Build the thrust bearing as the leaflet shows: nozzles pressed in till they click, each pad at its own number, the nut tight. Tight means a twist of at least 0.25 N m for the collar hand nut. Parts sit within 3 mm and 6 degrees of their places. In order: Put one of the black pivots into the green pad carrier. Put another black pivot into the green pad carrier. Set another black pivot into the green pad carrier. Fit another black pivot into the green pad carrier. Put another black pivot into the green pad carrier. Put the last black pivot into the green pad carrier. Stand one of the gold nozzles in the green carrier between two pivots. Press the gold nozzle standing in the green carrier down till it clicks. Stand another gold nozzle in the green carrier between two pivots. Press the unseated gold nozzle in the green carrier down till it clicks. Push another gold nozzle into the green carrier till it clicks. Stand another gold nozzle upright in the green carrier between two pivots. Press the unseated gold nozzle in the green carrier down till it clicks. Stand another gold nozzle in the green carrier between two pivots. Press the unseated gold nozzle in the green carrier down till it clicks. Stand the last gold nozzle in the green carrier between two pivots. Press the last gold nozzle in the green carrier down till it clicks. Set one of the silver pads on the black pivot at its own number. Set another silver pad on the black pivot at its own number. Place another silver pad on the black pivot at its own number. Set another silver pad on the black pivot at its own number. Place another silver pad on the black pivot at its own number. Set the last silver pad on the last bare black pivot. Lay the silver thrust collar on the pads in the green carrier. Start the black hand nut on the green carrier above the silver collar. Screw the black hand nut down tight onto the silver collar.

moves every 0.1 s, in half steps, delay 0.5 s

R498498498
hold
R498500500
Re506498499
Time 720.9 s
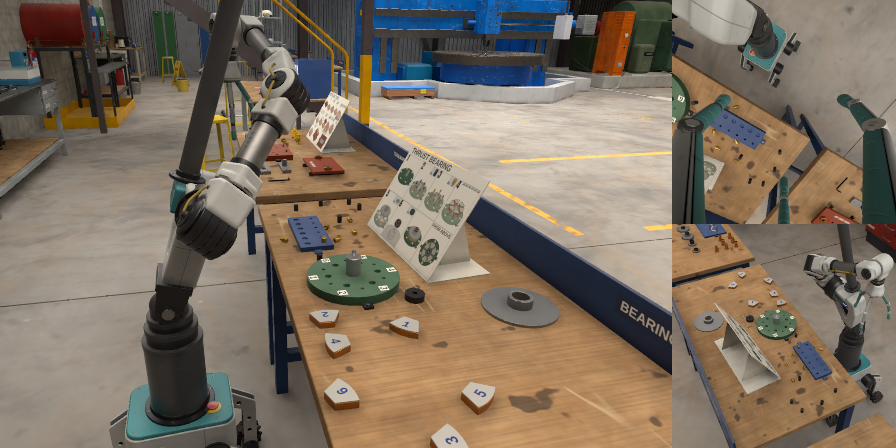C522 R419576624500600500469500595175t500404700i583548700m417548700e468540559

hold
Re509492496
R498500498e511490496
Re511486494
Re511484494
R500500498e511482494
Re511480492
Re511476492
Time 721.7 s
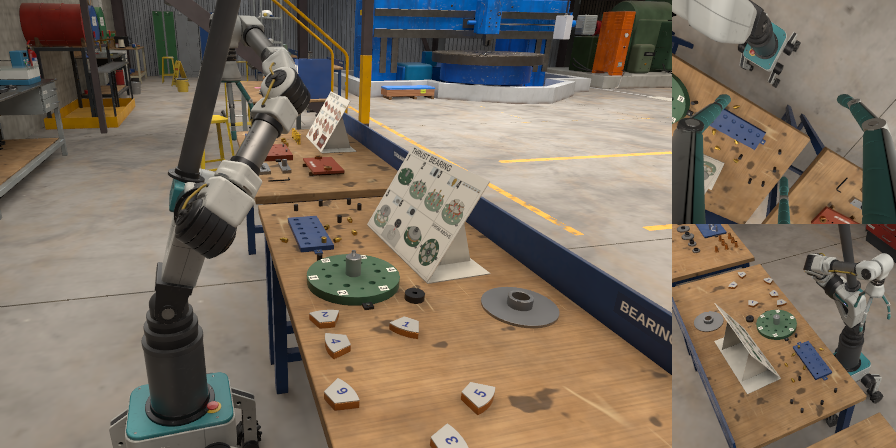C522 R419576625500600500469500595175t500404700i583548700m417548700e468539559

Re511474492
Re511472492
Re511470492
Re511470492
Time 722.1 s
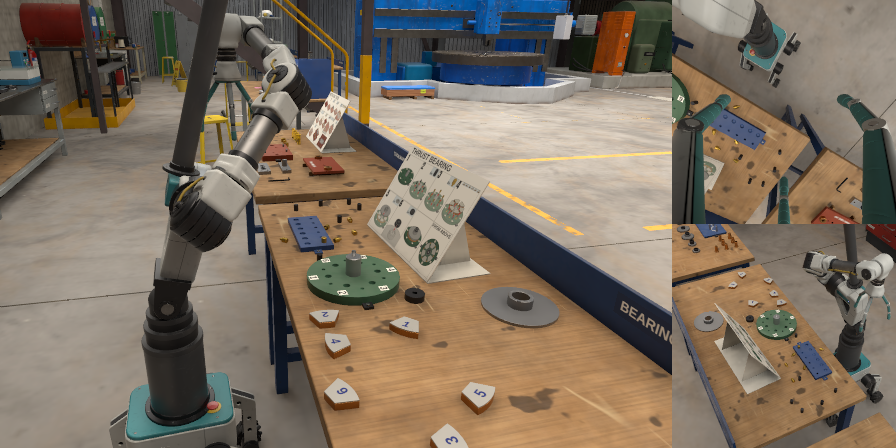C522 R419576624500600500469500595175t500404700i583548700m417548700e469536558

R498500500e508468490
Re508468490
Re508468490
Re507468493
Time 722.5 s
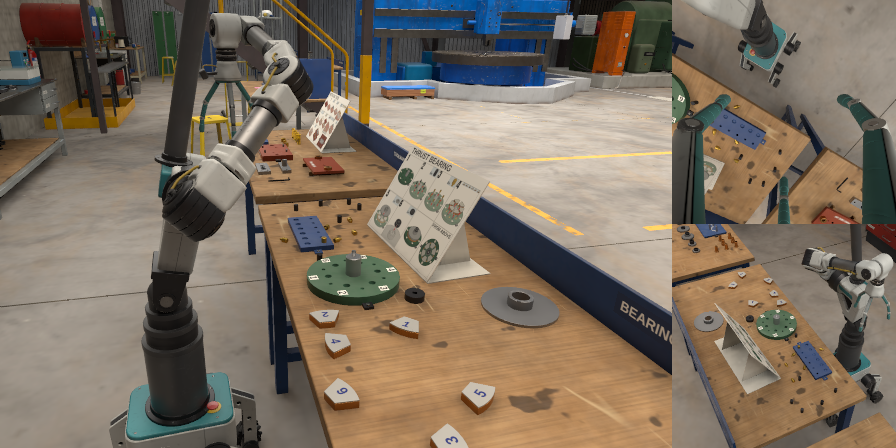C522 R419576624500600500469500595175t500404700i583548700m417548700e470532557

Re507468493
Re507468493
Re507468493
Re507468494
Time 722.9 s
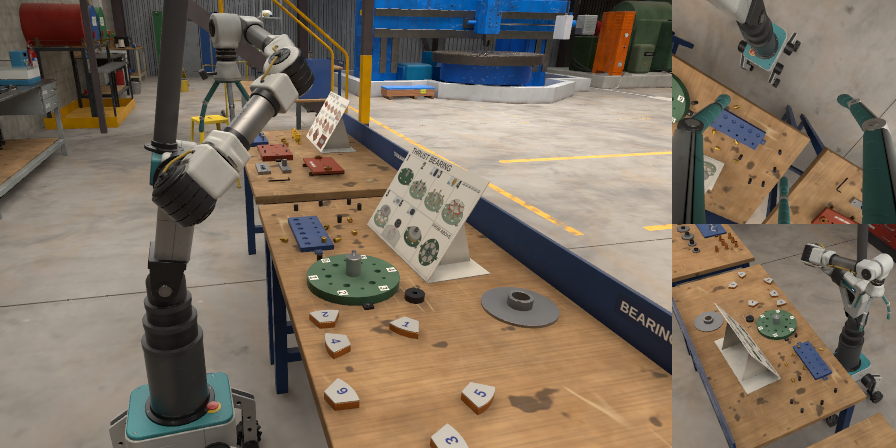C522 R419576624500600500469500595175t500404700i583548700m417548700e471527556

Re507466494
Re505464495
Re505464495
Re505466497
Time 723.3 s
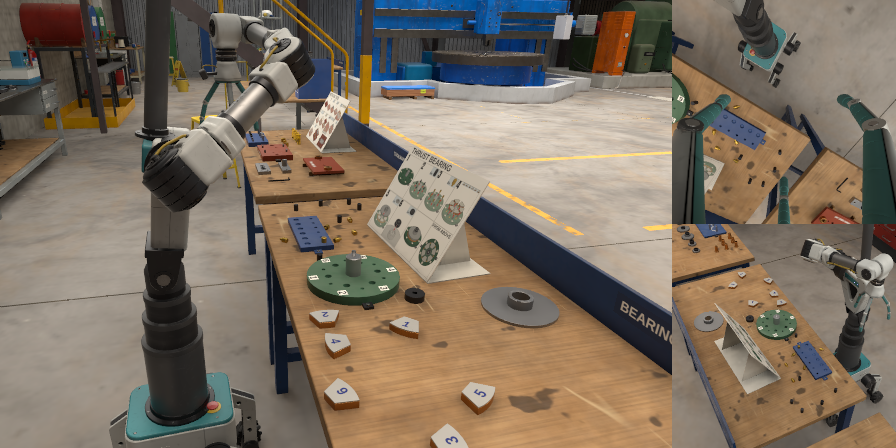C522 R419576624500600500469500595175t500404700i583548700m417548700e471521555

R498498498e505466497
Re505466497
Re504466499
Re504466499
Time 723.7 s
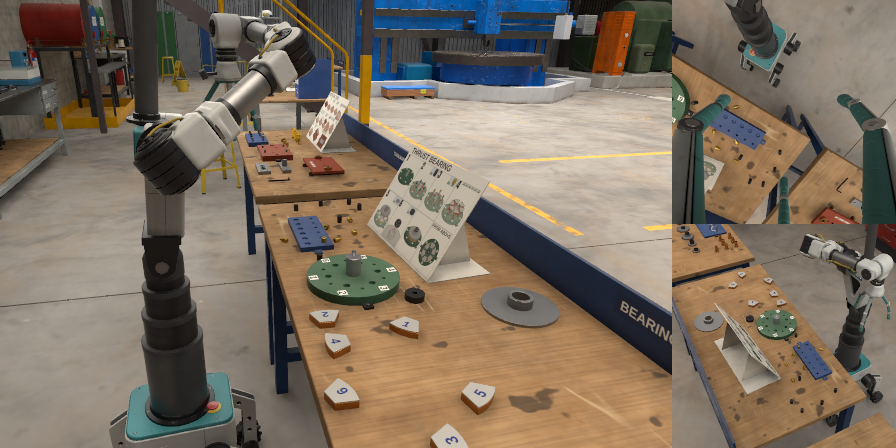C522 R419576624500600500469500595175t500404700i583548700m417548700e472516554

Re504468501
Re504468501
Re504468501
R498498500e504468501
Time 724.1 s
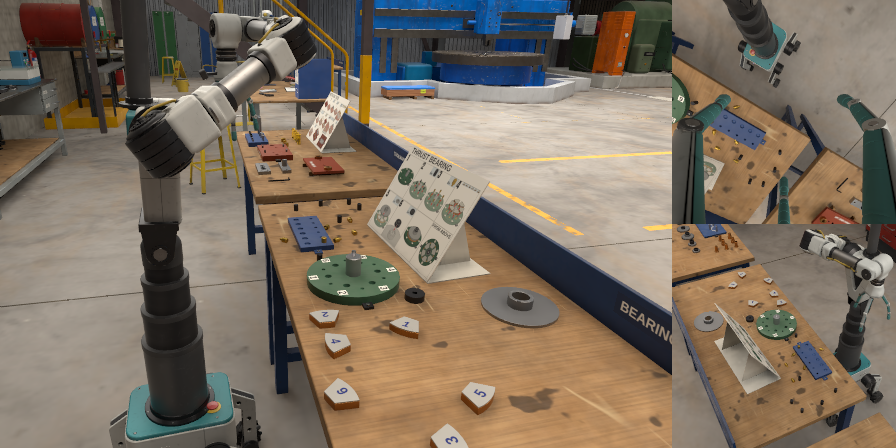C522 R419576624500600500469500595175t500404700i583548700m417548700e472510553

Re505470503
Re505474503
Re505478503
R498496498e504482501
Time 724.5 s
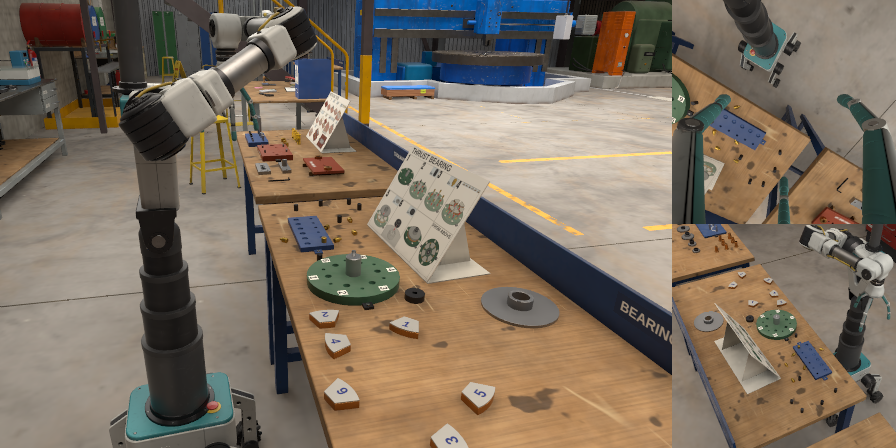C522 R419576624500600500469500595175t500404700i583548700m417548700e473505553

Re502484502
hold
Re502490502
hold
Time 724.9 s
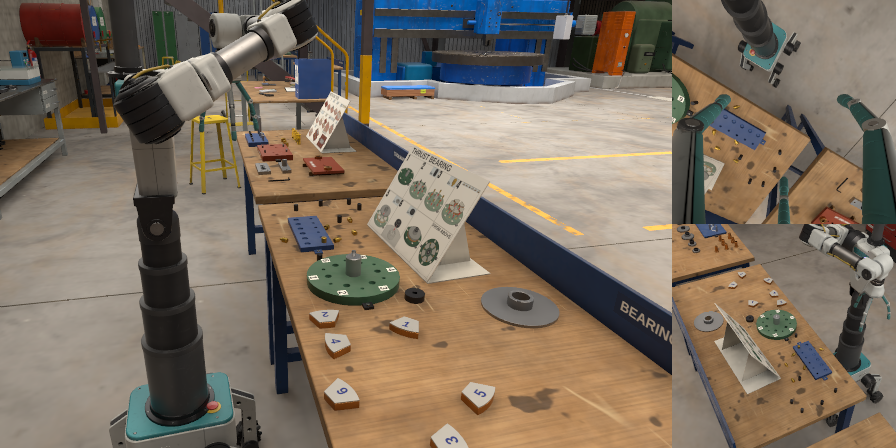C522 R419576624500600500469500595175t500404700i583548700m417548700e473500554

hold
hold
hold
hold
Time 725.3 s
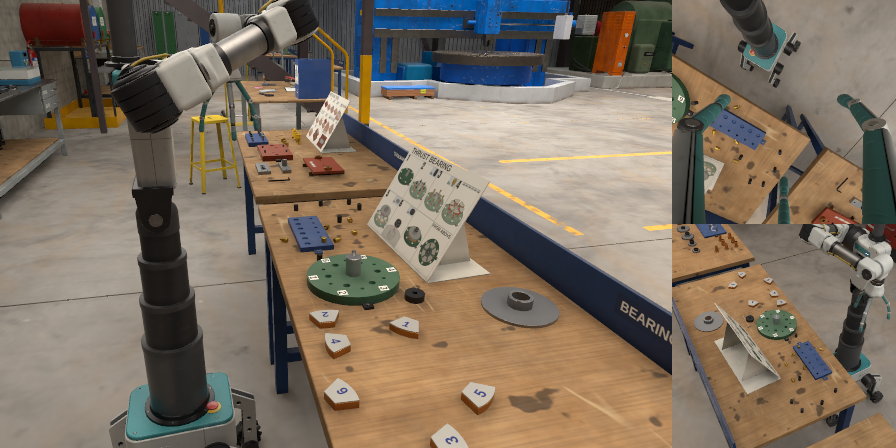C522 R419576624500600500469500595175t500404700i583548700m417548700e474497554

B500503500
B501511500
R496498503 B501522500
B502534500
B502543500
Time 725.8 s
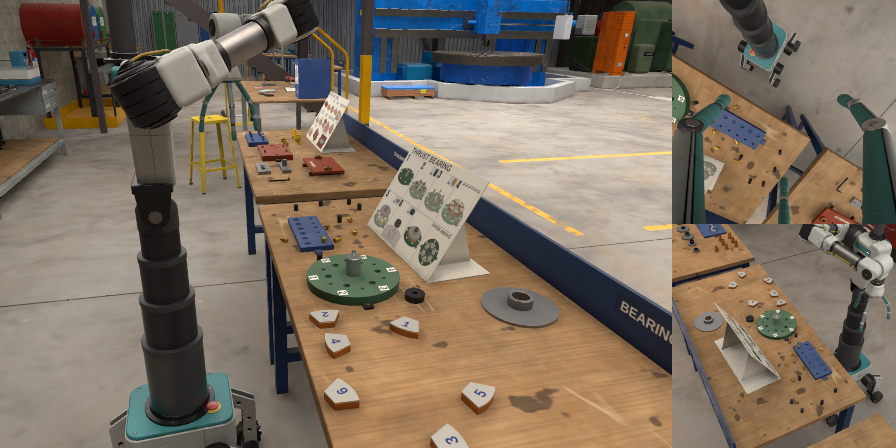C522 R419576624500600500469500595175t500404700i583548700m417548700e474496554

B503551500
B503558500
B504563500
B504566500
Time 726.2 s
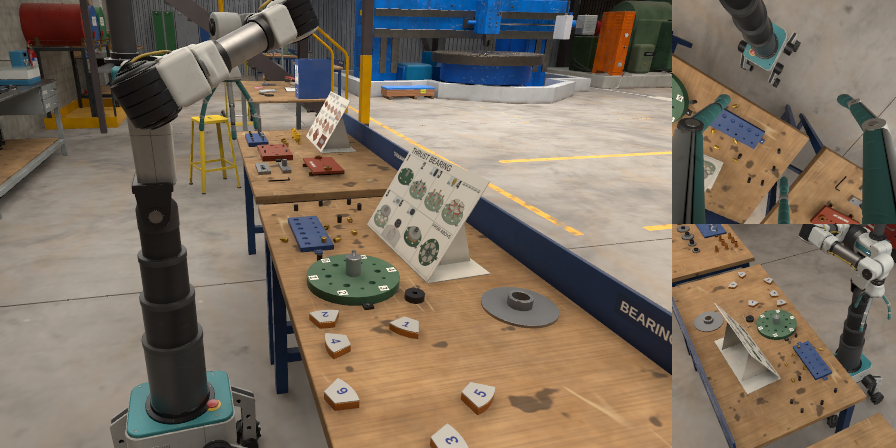C522 R419575626500600501469499595175t500404700i583548700m417548700e473496559

B504568500
B504569500
B504569500
B503566500
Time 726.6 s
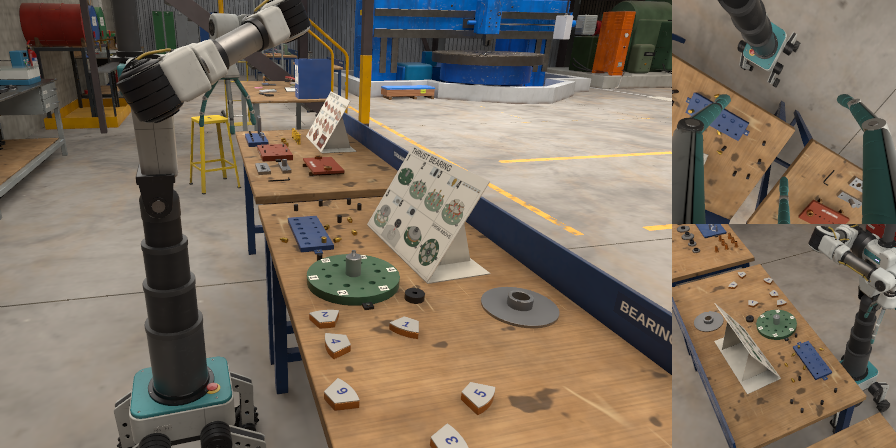C522 R413576648500600500469500595175t500404700i583548700m417548700e466497580

B503562500
B503555500
B503548500
B502540500
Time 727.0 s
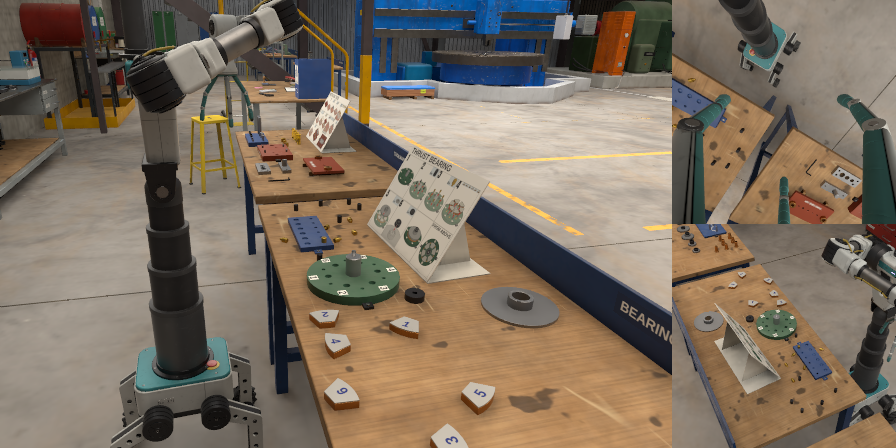C522 R405576676500600500469500595175t500404700i583548700m417548700e460496607

B502530500
B501520500
B501509501
hold
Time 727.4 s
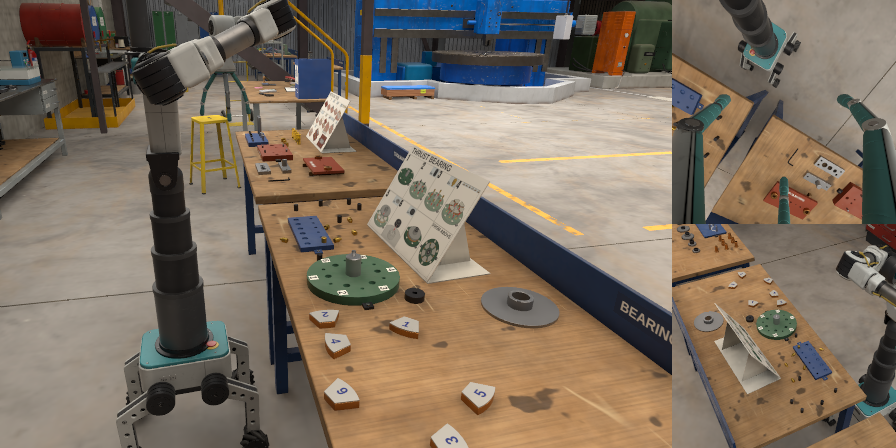C522 R398576703500600500469500595175t500404700i583548700m417548700e453496632

hold
hold
hold
hold
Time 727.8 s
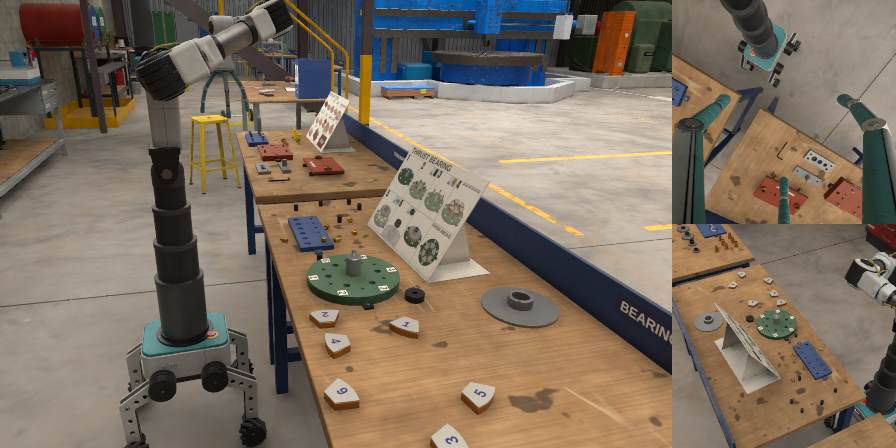C522 R395576716500600499469501595175t500404700i583548700m417548700e451496644

hold
hold
hold
hold
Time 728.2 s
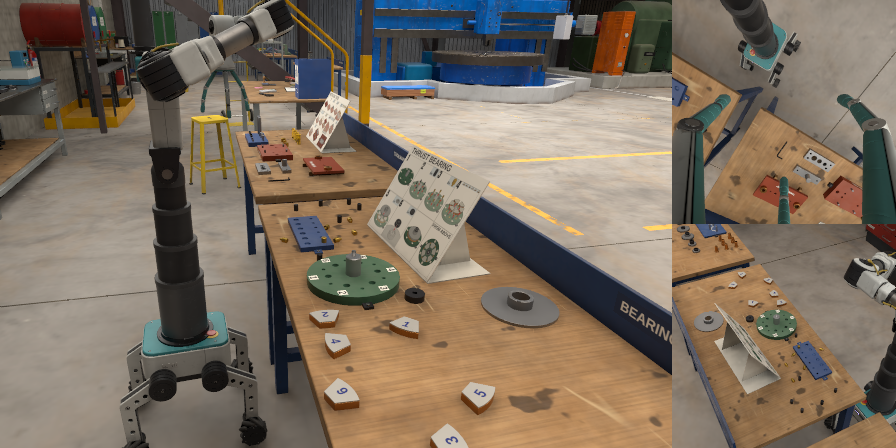C522 R396576714500600500469500595175t500404700i583548700m417548700e451496644

R516482478500506500500t500501500i499499500m501499500
R536468456500512500500t500507500i494497500m506497500
R564460422500522500500t500512500i490494500m510494500
R585464395500530500500t500511500i490495500m510495500
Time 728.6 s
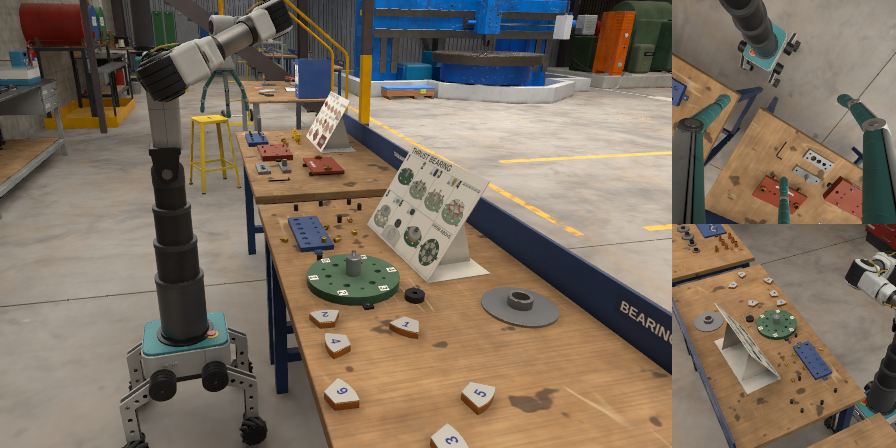C522 R395576716500600500469500595175t500404700i583548700m417548700e450496646

R597476378500536500500t500511500i491495500m509495500e576478364
R604486370500542500500t500511500i490495500m509495500
R605494366498546500500t500511500i491494500m509494500
R603496365498550500500t500511500i491494500m509494500
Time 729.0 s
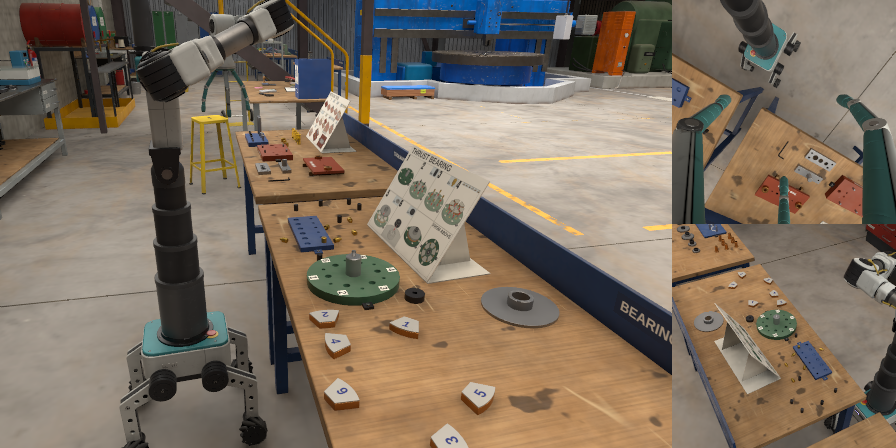C522 R397574714500600500471500596174t500406700i581547700m419547700e452495643

R603498365498552500500t500511500i491494500m509494500e547500331
R601498365498556498500t500511500i490495500m510495500
R597498366498558498500t500511500i490495500m510495500
R595498364498560498500t500511500i490495500m510495500e511512324
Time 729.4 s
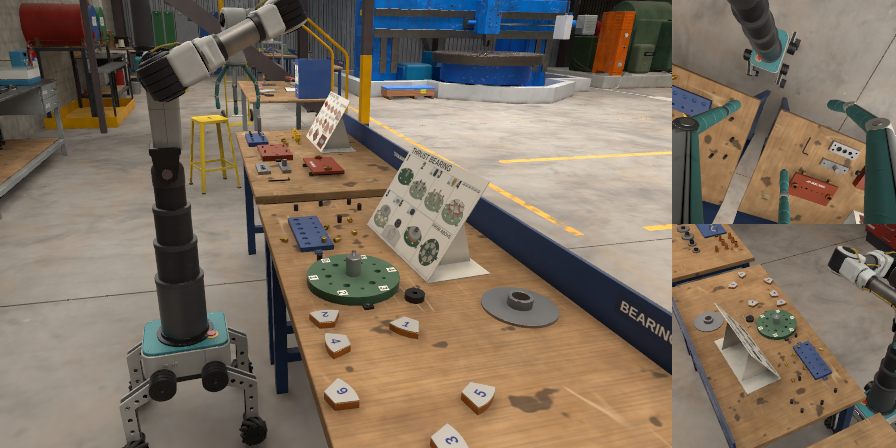C522 R411570697500600501489499599144t500422700i568539700m432540700e463492624

R593500365498562500500t500511500i490494500m510494500e498516321
R592500363498564500500t500511500i490494500m510494500e485520319
R589498359498566500500t500512500i490494500m510494500e474526322
R587498358498568498500t500512500i490494500m510494500e462532324
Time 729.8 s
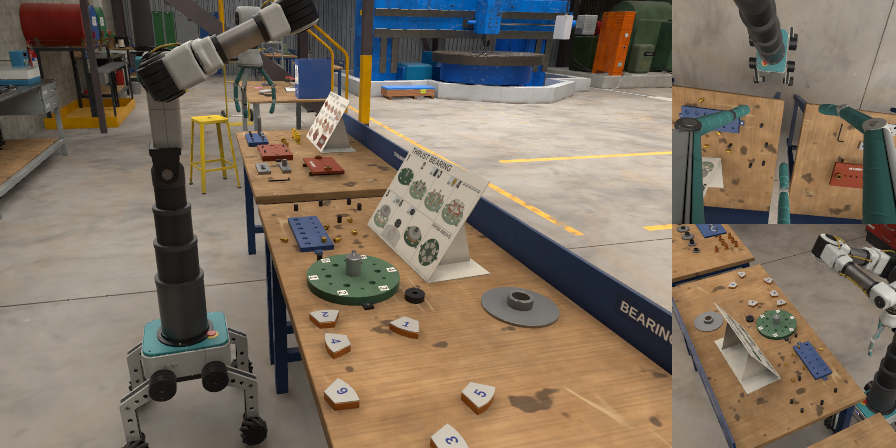C522 R428570675499600501516499599115t500437700i556532700m444532700e472492597

R585498356498570498500t500512500i490494500m510494500e451538330
R583498356498570498500t500512500i489494500m511494500e442544336
R580498355498570500500t500513500i489494500m511494500e432546347
R578498355498570500500t500512500i489494500m511494500
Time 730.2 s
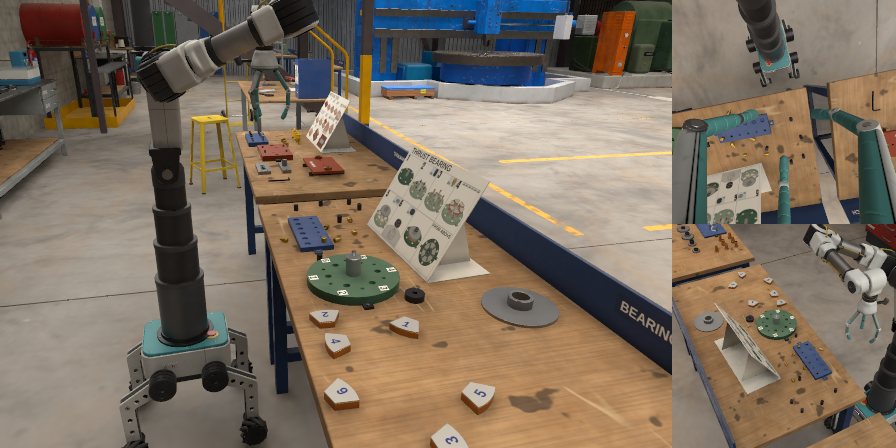C522 R443570654500600501548500588087t500451700i543525700m456525700e472494569

R576498354498570500500t500506500i495497500m505497500
R576498352498570498500t500503500i495497500m505497500
R573498350498570498500t500504499i496497499m504497499
R571500349498570498500t500509498i490494497m510494497e414560401
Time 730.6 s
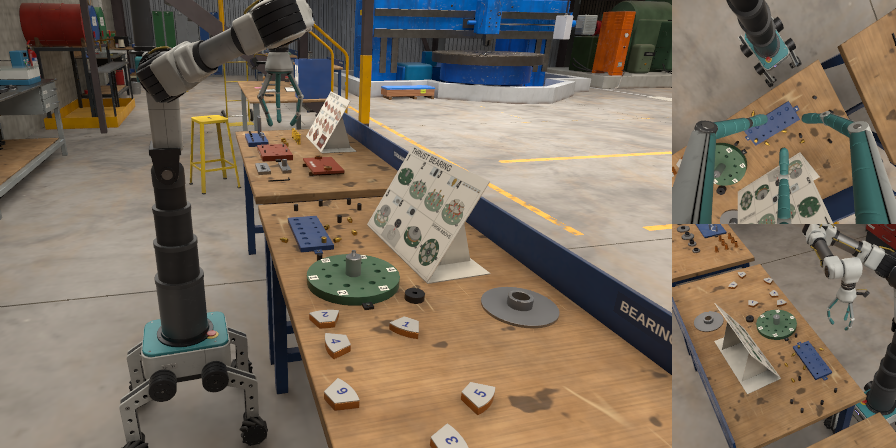C522 R458570631500600501577500564057t500467700i531518700m469518700e466499543

R569506349498568498500t500502499i498499499m502499499e415556413
R566520352498568500500t500497501i502501501m499501501
R557552368498566500500i504502502
R547588390498564500500i502501501
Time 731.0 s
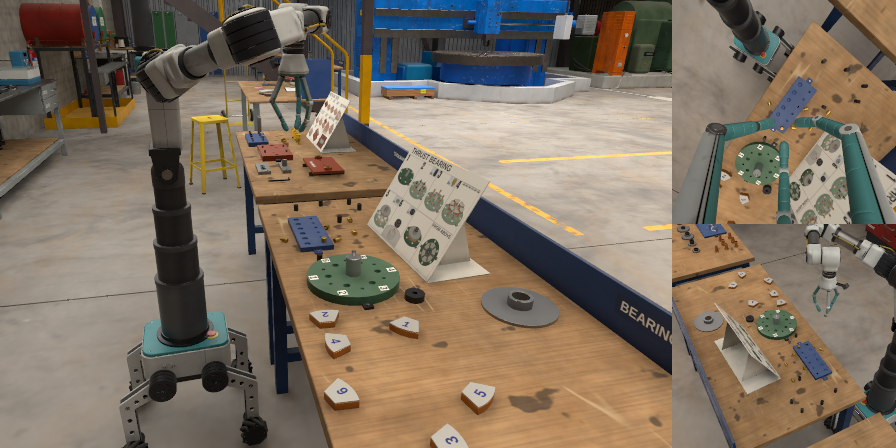C522 R470570608499600501595500531035t500477700i521513700m478513700e454508521

R533624424498560498500
R521646451498558498500
R510660471498556498500
R505664483500554498500
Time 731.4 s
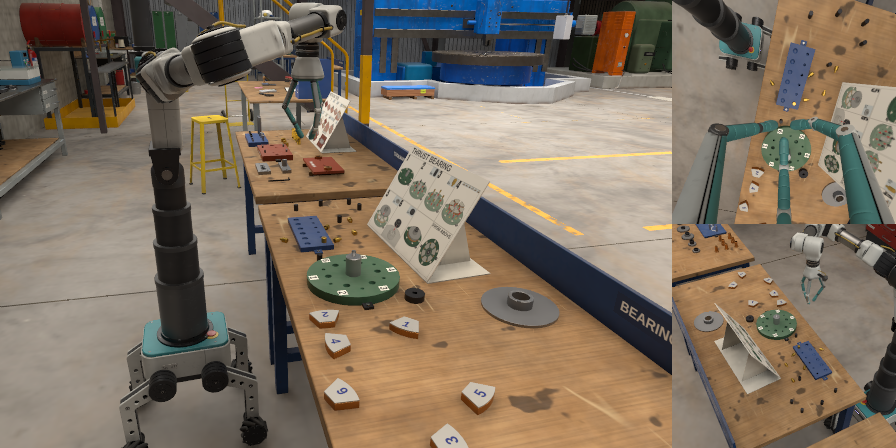C522 R482571584500600501600500494025t500481699i517510699m483510699e441516507

R503666487500552498500
R502666487500548498500e498524498
R502666487500544498500e509518502
R502660489500540498500e518516509
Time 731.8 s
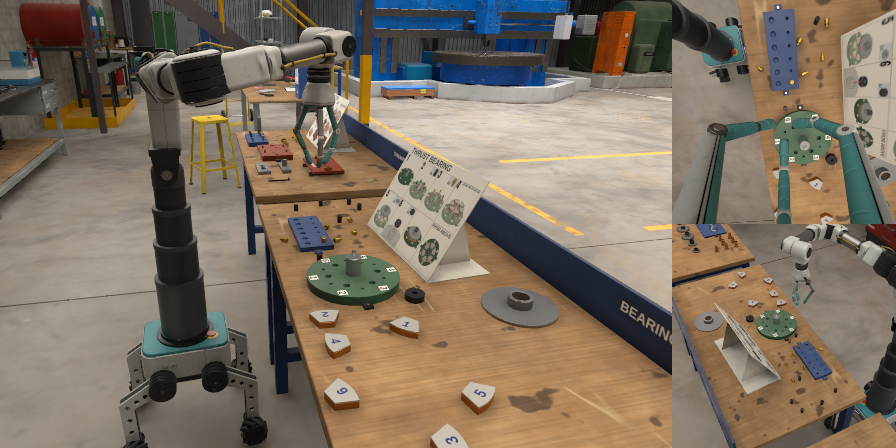C522 R489587569499600500592501461029t500479700i518511700m482511700e434526501

R500642490502532498500e523514512
R500614492502524498500e517516513
R499574494e512512508
R498538498500508498500e505510503
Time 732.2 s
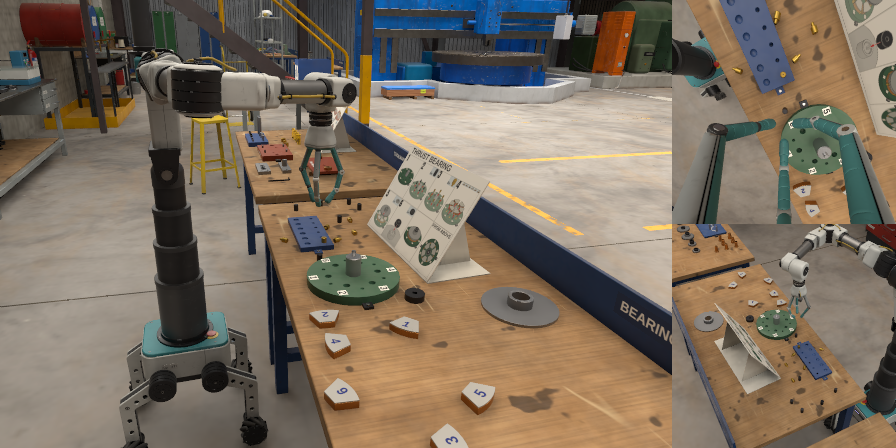C522 R490613566499600500577500437030t500479700i518511700m482511700e433531500

hold
hold
hold
hold
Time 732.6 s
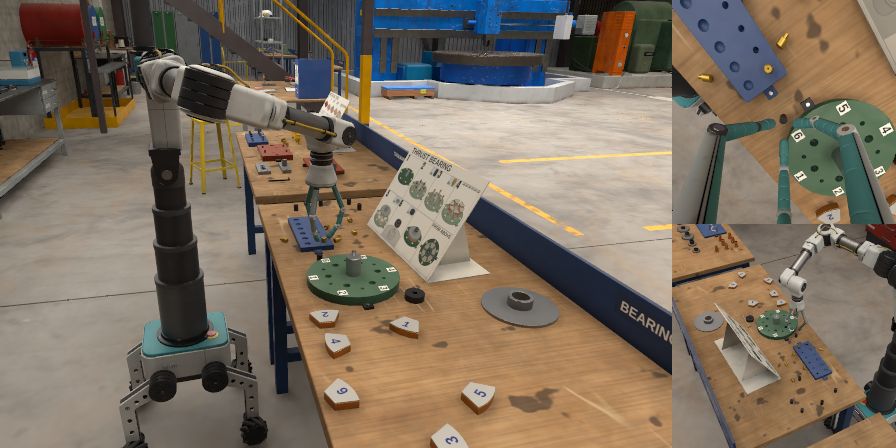C522 R491637564499600500564500423030t500479700i518511700m482511700e436533502

hold
hold
R496494503
R495494505
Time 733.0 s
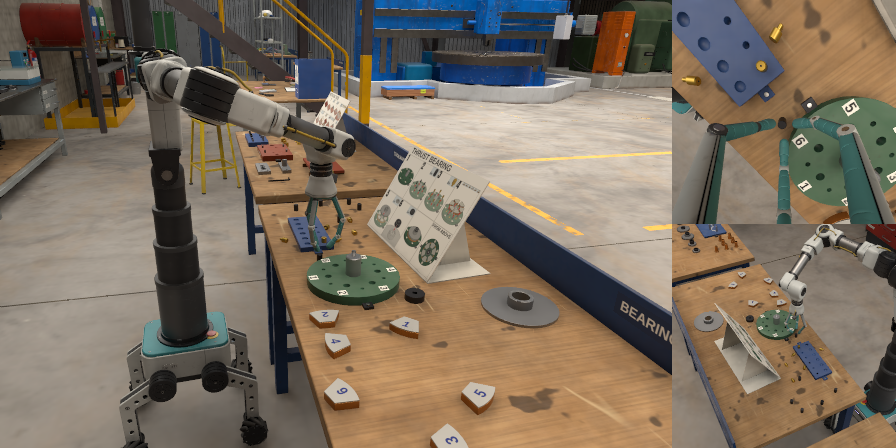C522 R491642564500600500561500421030t500479700i518511700m482511700e437534503

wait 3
R498496500
hold
hold
R496508501
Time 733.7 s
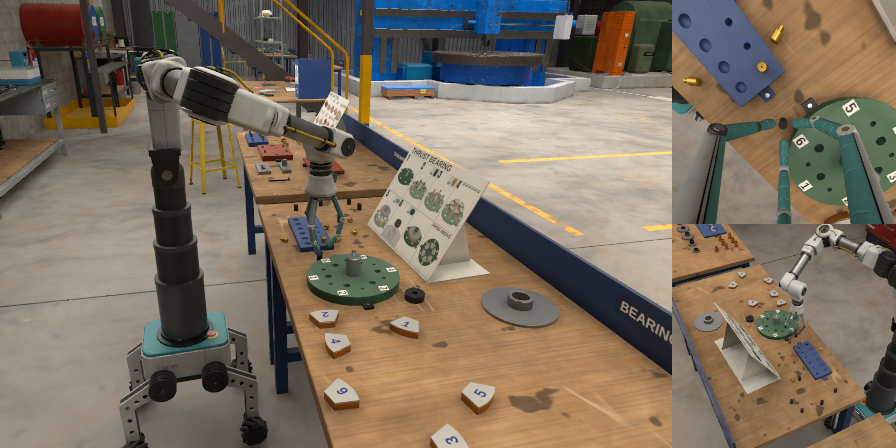C522 R490642564500600500561500421030t500479700i518511700m482511700e437534502

R492524500
R492538500
R494546499t500502500i499499500m501499500
R496536501t500506500i495497500m505497500
R496522501
Rt500506500i495497500m505497500
Rt500506500i495497500m505497500
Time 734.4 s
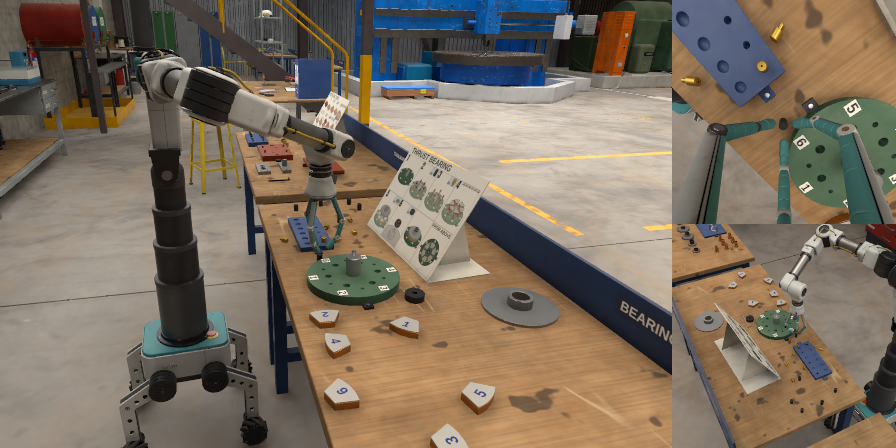C522 R490644564500600500561500421030t500479700i518511700m482511700e437534503

Rt500506500i495497500m505497500e493510497
Rt500502500i495497500m505497500
Rt500505497i494496497m506496497
Rt500512495i486492493m514492493
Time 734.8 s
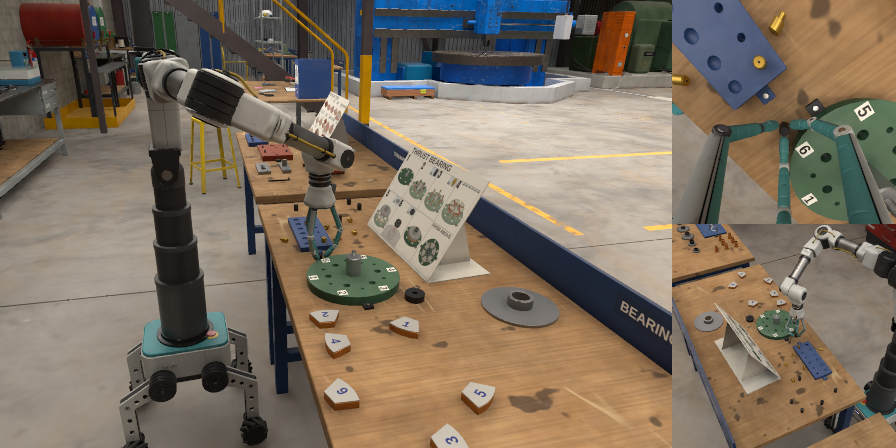C522 R490649564500600500561500421019t500484700i514508700m486508700e439535504

Rt500518493i479488490m521488490
hold
R498496502t500516494i479488491
R503476495500502500500
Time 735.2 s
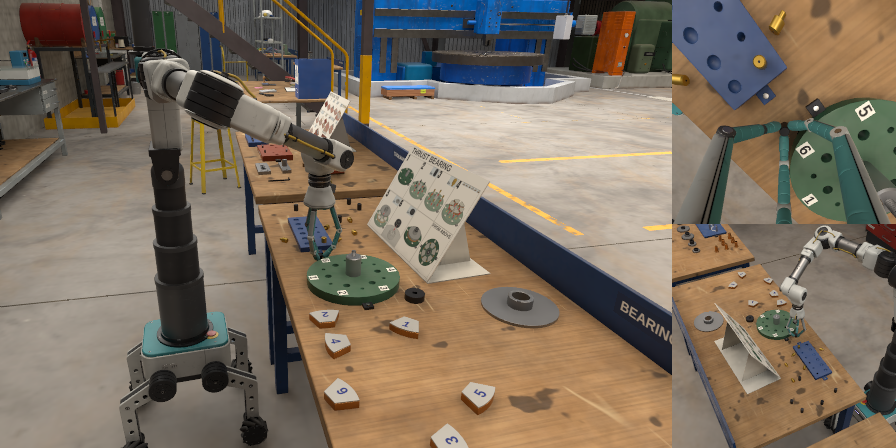C522 R490650564500600500561500421013t500488700i512506701m489506701e439536504

R511448485500506500500
R530430459500514500500
R549428429500524500500
R558456415500528500500
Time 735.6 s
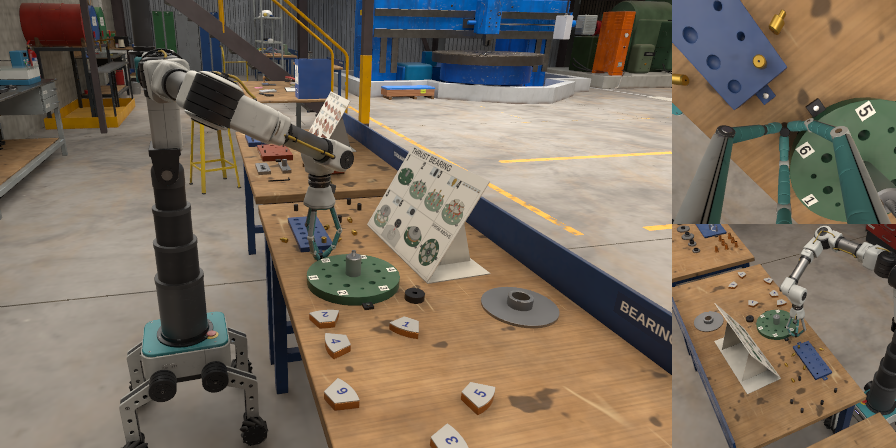C522 R490650564500600500561500421010t500490699i511506699m490506699e439536503

R558488417500524500500
R541510441500516500500
R524510467
hold
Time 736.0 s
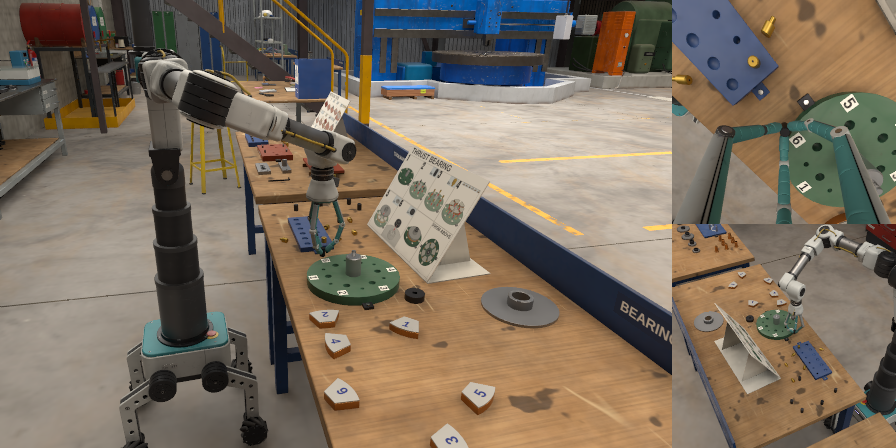C522 R492643560500600500558500418010t500490699i511506699m490506699e436535502

hold
R498498500
hold
hold
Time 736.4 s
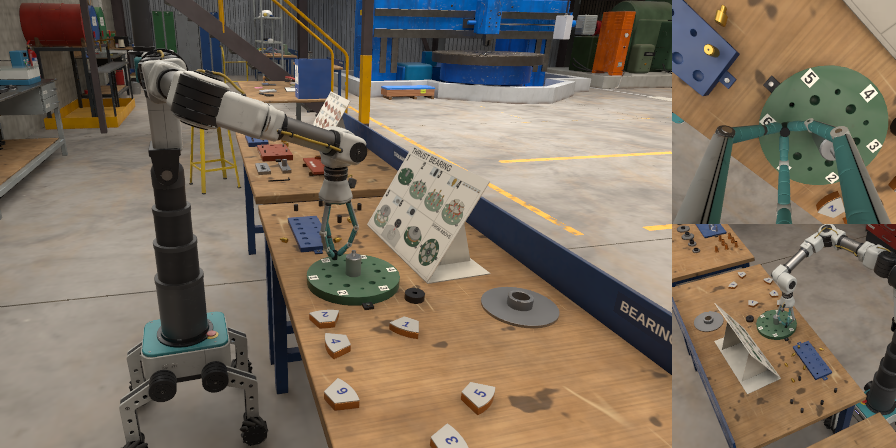C522 R501641548499600500547501412010t500490699i511506699m490506699e433535500

hold
R493506504498500498500
R491516504495500497500t500511496i484491493m516491493
R491526504t500504499i494497498m506497498
R492528502t500499500i501500500m499500500
R496520501498500500500t500499500i501501500m499501500
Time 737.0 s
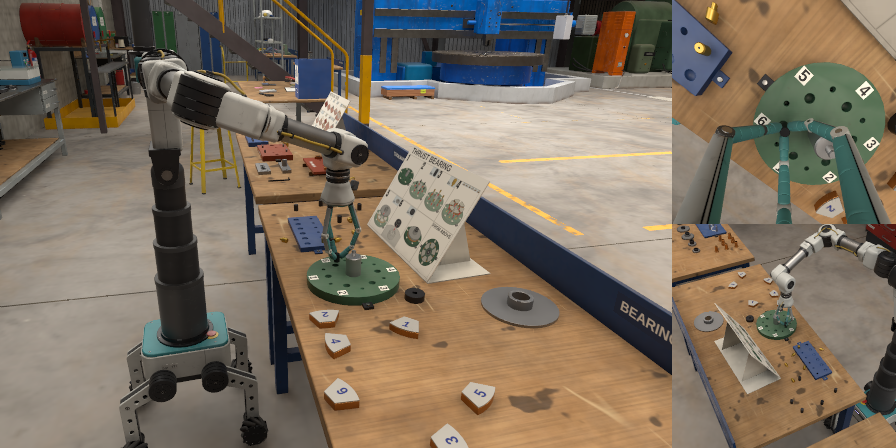C522 R502641547500600500547500412010t500490699i511506699m490506699e433535500

Rt500498500i502501500m499501500
Rt500498500i502501500m498501500
Rt500494500i504502500m495502500
R496498501t500493500i504502500m495502500
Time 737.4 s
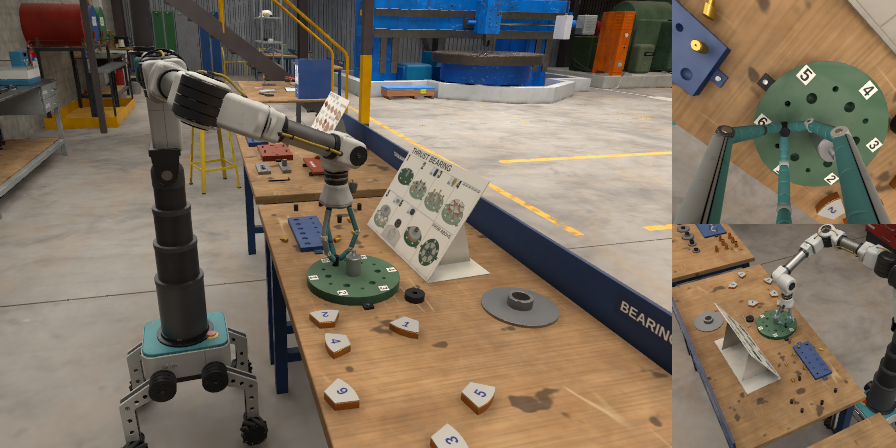C522 R501643547501600499547498412011t500490699i511506699m489506699e434536500

hold
Ri502501500
hold
R497494505t500498500i502501500m499501500
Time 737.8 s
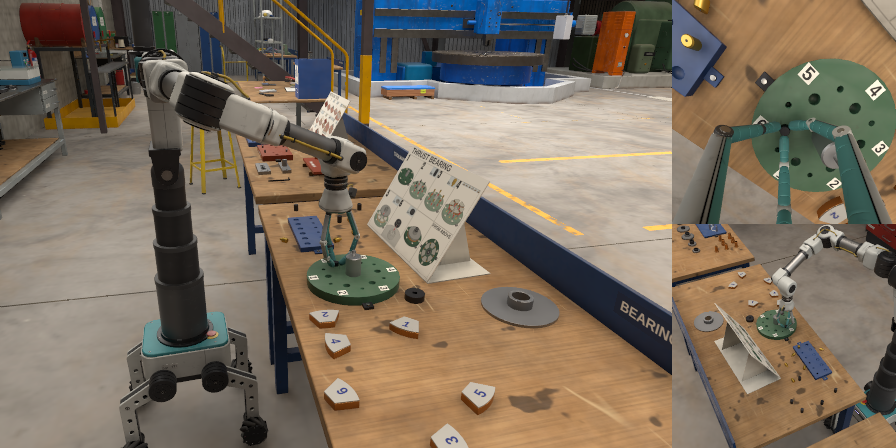C522 R501646547501600498547498412016t500487699i513508700m487508700e435536501

R497472517500498500500
R497448537500494500500
R498440582500486500500e530486518
R499448623500478500500e559478537
R502466657500470500500
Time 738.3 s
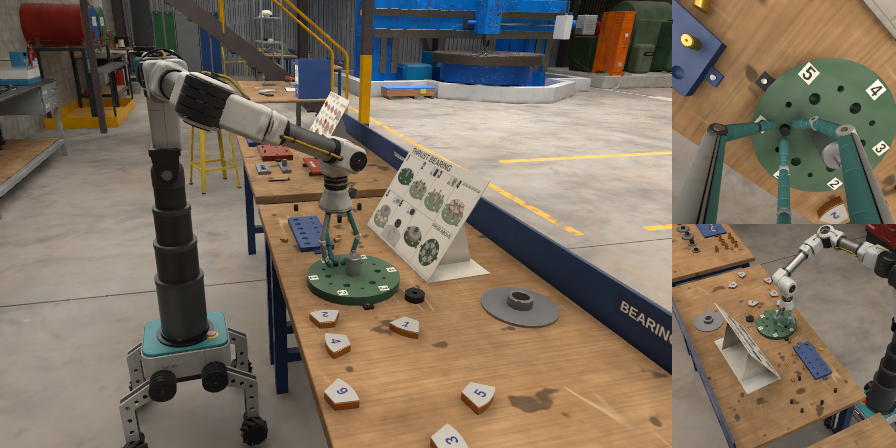C522 R501646547501600498547498412027t500480699i517510699m483510700e435536501

R500482671500464502500
R500492678500460502500
R498496680502456502500
R498496680502456502500
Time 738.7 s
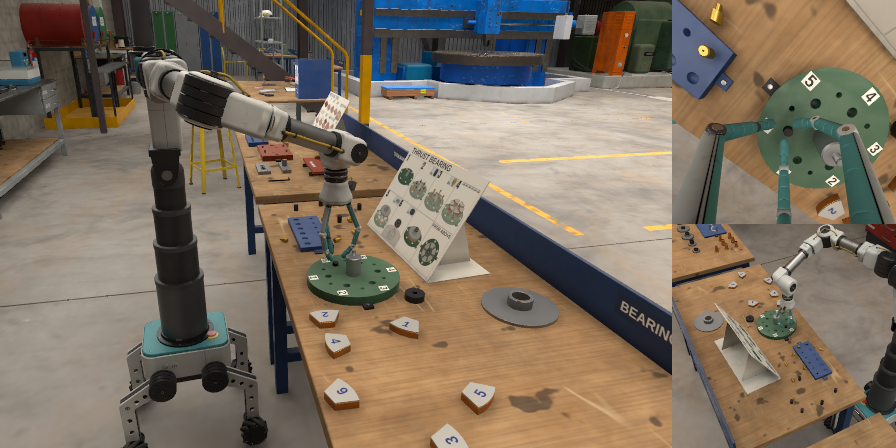C522 R501641552501600498549498413030t500479699i519511700m482511700e436535502

R498496680502454502500e594500620
R498498680502456500500e587496625
R498498680502456500500
R500504678502460500500
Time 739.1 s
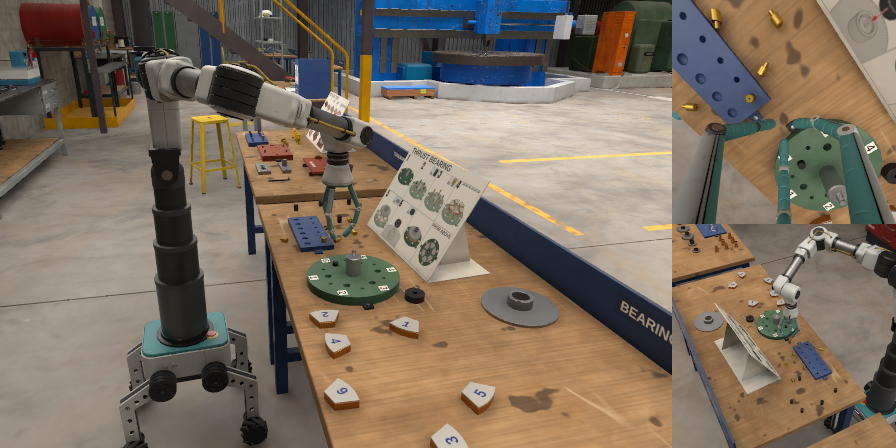C522 R502637577500600498564498423030t500479699i519511700m482511700e451532513

R499508672502464500500
R498516647504474499500
R497522617502480500500
R497516574
